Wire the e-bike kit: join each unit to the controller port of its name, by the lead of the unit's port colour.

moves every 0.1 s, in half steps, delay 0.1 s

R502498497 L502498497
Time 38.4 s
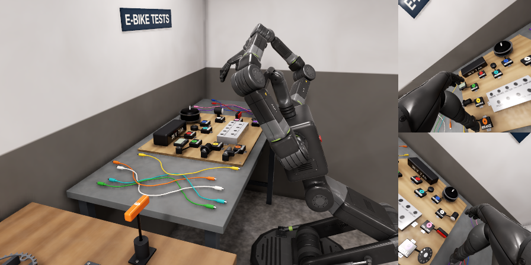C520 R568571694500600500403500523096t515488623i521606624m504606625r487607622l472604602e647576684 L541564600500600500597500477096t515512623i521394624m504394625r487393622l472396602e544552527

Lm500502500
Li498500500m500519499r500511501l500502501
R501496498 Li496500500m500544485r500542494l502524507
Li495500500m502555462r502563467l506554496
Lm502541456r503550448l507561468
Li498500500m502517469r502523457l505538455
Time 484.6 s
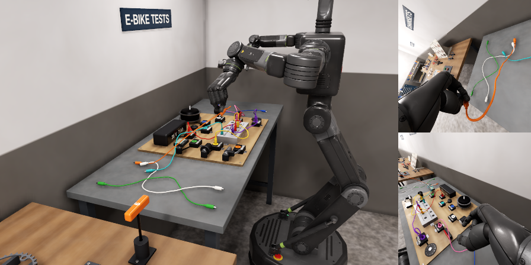C520 R568574733509582443401500485011t515529624i515565625m506543574r490540566l478539560e657533736 L519571522506599487589500545000t509445616i520465614m507455562r490457555l478458551e583534472

L533390507541544514500e598526477
L525418509535536508500t506513508i496482511m500502512r500503511l501503509
L513458506521522504500t506514507i497484509
L502490504t506512506i498487507
Lt507509504i498491504
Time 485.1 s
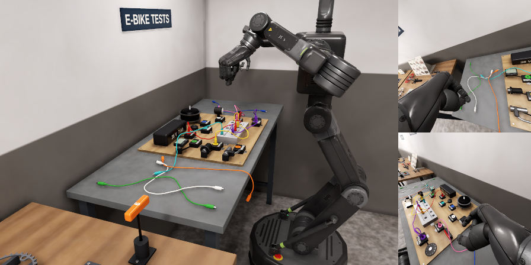C520 R568574732509582443401500485011t515529624i515565625m506543574r490540566l478539560e657533736 L526552525497599512598500519000t508448620i519459621m507457572r490460565l479461559e598538469

Lt507507503i499494503m500500499r500499498l500499499
L500500500500500500500i500496502m500500497r500500497l500500498
L500500500t506507504i500492503m500500498r500500498l500500499
Lt506506503i500492503m499500500
Lt505506503m500500501r500500501
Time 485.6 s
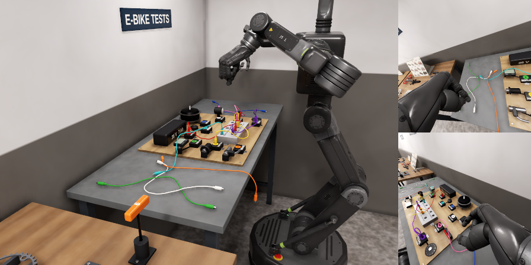C520 R568574732509582443401500485011t515529624i515565625m506543574r490540566l478539560e657533736 L526552525497599513598500519000t508450621i519458623m507456572r490460564l478461558e598538469

Lt505507503i500492503m500500502l500500501
Lr500500502
Lm500500499r500499500l501500500
Lt504506502i500493502m500500499r499500500
Lm500500501l501500500
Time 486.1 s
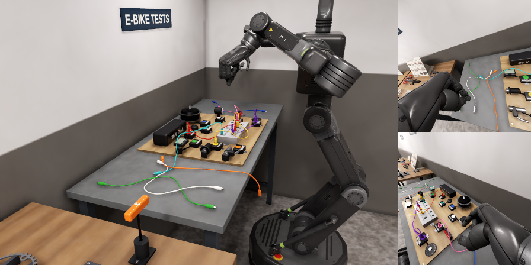C520 R568574732509582443401500485011t515529624i515565625m506543574r490540566l478539560e657533736 L526552525497599513598500519000t508452621i519455624m506456573r490459565l479461559e598538469

Li501494502r500500501l500500501
Li501494502
Lt503504501
hold
hold
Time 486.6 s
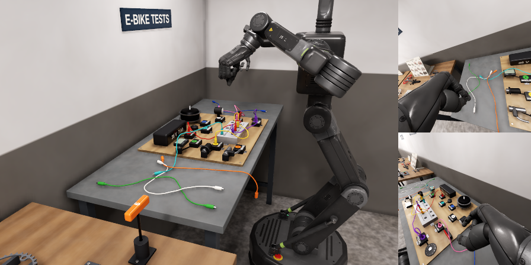C520 R568574732509582443401500485011t515529624i515565625m506543574r490540566l478539560e657533736 L526552525497599513598500519000t509453621i520456623m506456574r490459566l479461559e598538469

Lt503503501i501495502m500500499r500500499l500500499
Li501496502m500500498
Lt502502501r500500498l500500498
Lt502502501m500500498r500500498
Lt502501500i501497501m500500498r500500498l501499498
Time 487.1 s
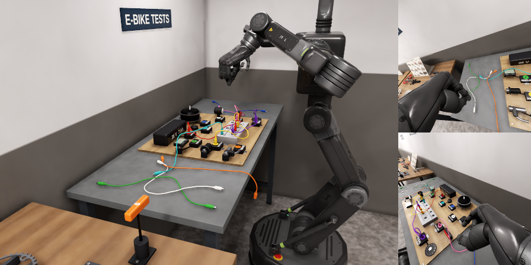C520 R568574732509582443401500485011t515529624i515565625m506543574r490540566l478539560e657533736 L526552525497599513598500519000t509453621i520455624m506456572r490459564l478461558e598538469

Lt502501501m500500497r500499498
Li501497501r500499498l500499498
Lt502502501m500500498
Lr500500499l500500499
Lr500500499
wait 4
L497500501
hold
hold
hold
B500502501
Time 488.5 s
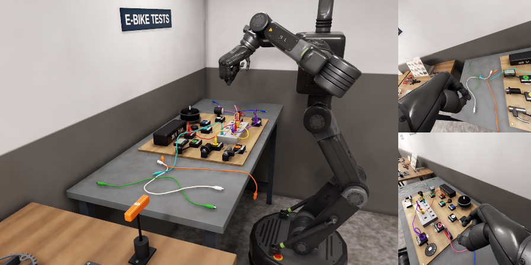C520 R568574732509582443401500485011t515529624i515565625m506543574r490540566l478539560e657533736 L526552525497599513598500519000t509452621i521454624m506456569r490459561l479460555e598538469

B501507503
B503516506
B505526510
B506535513
B508543516
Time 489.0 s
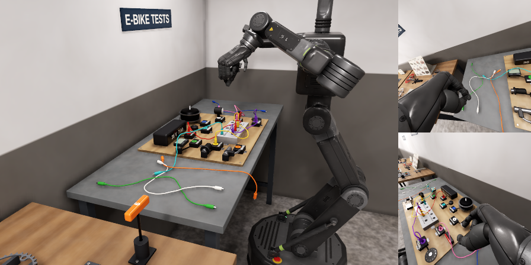C520 R560574723510582443402500482011t515529624i515565625m506543574r490540566l478539560e649533728 L523552515497599512598500522000t509452621i521454624m506456569r490459561l479460555e596538460

B509549519
B509555522
B510560524
B511565525
B511567526
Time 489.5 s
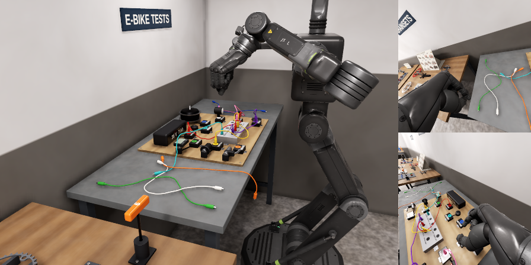C520 R535574691515582444403500474011t515529624i515565625m506543574r490540566l478539560e624533704 L515552481496599512596500529000t509452621i521454624m506456569r490459561l479460555e592538432

B511569526
B511569526
B511566526
B511563525
B510559523
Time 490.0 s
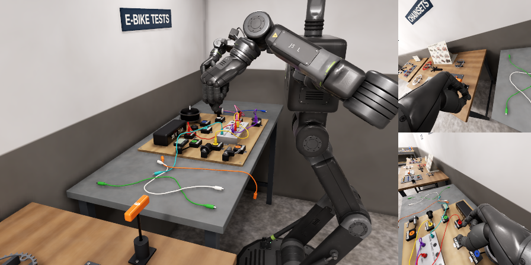C520 R509574650520582446406500465011t515529624i515565625m506543574r490540566l478539560e597533672 L509553439495599512592500538000t509452621i521454624m506456569r490459561l479460555e591538399

B509555521
B508549519
B507540516
B506532513
B505524509
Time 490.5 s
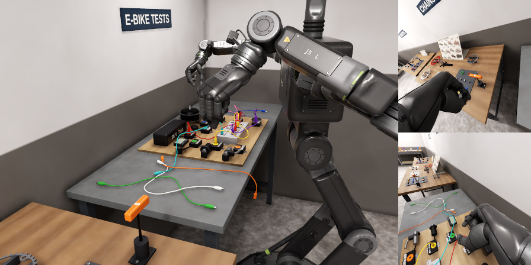C520 R494573621524582448409500459011t515529624i515565625m506543574r490540566l478539560e580533649 L507553410494599512590500544000t509452621i521454624m506456569r490459561l479460555e592538376

B503515506
hold
hold
hold
hold
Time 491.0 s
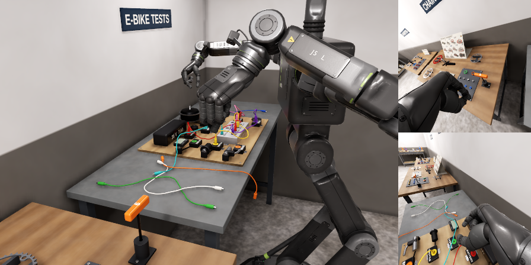C520 R492574618524582448409500458011t515529624i515565625m506543574r490540566l478539560e577533645 L508552407494599511589500545000t509452621i521454624m506456569r490459561l479460555e592538372

hold
hold
R488514478509502504500 L483506508503510502500i501498501
R477532459521504509500 L469510523508520503500t502507502i501494502m500500501r500500501l500500501
R465552437532506513500 L452518538511532505500t502515503i500487504m500500504r500500502l501501503
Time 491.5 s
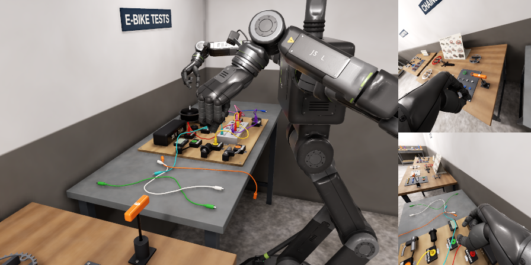C520 R490577615522585452409501460011t515529624i515565625m506543574r490540566l478539560e577533645 L505553409494599514592500540000t510453621i522453624m506456569r490459561l479460555e591538372

R454562423541508517500 L441522543514540504500t501518502i499482503m500500505r499499503l501502503
R447574409549508520500 L430528553517548504500t501513501i498486501m500500504r500500502l500501503
R442580401551508521500e435484482 L424528556518550502500t501507500i497492499r500500502
R445580400551508521500e415478474 L424528556518550502500t502503500m500500501
R450576408547508519500e404478464 L428526553518546502500t502501501r500501501
